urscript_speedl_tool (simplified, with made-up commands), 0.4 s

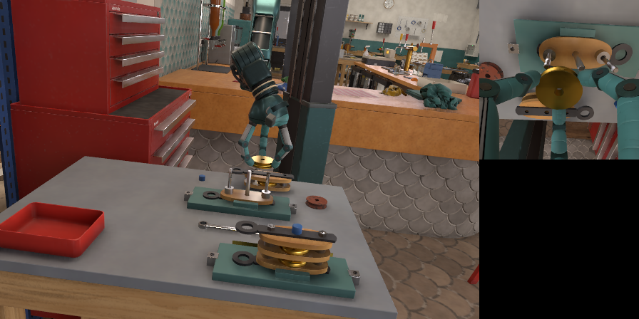R 87 302 895, 0 100 0, -85 0 52, 49, tips 0 -33 152, 29 17 152, -28 16 151. Base. Camera 1277, 3 33 94, 100 -10 0

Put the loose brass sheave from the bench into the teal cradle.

speedl(in_tool([0.062, 0.033, 0.013, 0.00, -0.01, 0.11]), a=5)
rq_move(196)
set_thumb([0.000, 0.000, 0.000])
set_index([0.000, 0.000, 0.000])
set_middle([0.000, 0.000, 0.000])
set_base([0.000, 0.000, 0.000])
